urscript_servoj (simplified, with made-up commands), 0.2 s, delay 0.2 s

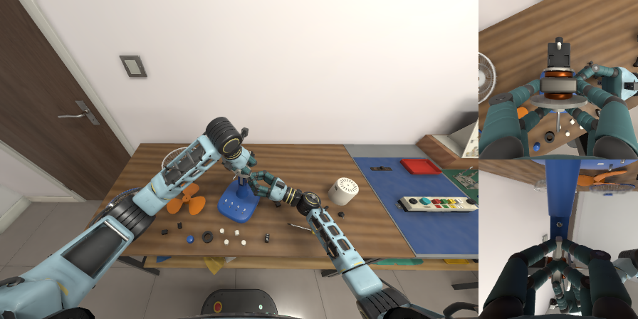R joints 3 19 -17 88 -62 48 -13, 507 -53 167, 46 88 5, -88 47 -6, 2, tips 19 -8 129, 19 10 130, -19 3 130, -19 -6 130. L joints 48 11 -49 101 35 -101 120, 511 -7 241, 36 -19 -91, -47 -88 0, 46, tips 19 31 130, 19 -31 131, -19 -16 128, -19 17 128. Torso joints 781. Base. Head 0 47. Camera 133 -2 681, 68 0 -73, 0 -100 0
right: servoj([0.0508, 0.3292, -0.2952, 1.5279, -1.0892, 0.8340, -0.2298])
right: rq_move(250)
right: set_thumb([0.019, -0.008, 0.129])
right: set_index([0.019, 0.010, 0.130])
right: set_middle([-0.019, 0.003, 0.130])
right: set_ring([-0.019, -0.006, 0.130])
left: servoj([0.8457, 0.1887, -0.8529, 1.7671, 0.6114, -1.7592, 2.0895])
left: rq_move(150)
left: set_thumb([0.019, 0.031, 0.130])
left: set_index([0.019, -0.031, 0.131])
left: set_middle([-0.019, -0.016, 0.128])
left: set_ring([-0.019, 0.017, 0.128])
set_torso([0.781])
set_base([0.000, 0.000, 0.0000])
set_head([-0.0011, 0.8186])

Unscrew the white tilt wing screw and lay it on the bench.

right: servoj([0.0333, 0.2510, -0.2107, 1.5247, -1.2452, 0.9423, -1.2085])
right: rq_move(255)
right: set_thumb([0.019, 0.025, 0.104])
right: set_index([0.019, -0.035, 0.085])
right: set_middle([-0.019, -0.041, 0.082])
right: set_ring([-0.019, 0.038, 0.084])
left: servoj([0.8441, 0.1914, -0.8511, 1.7693, 0.6079, -1.7553, 2.0917])
left: rq_move(185)
left: set_thumb([0.019, 0.008, 0.123])
left: set_index([0.016, 0.003, 0.118])
left: set_middle([-0.022, 0.000, 0.121])
left: set_ring([-0.022, 0.002, 0.122])
set_base([0.000, 0.000, 0.0003])
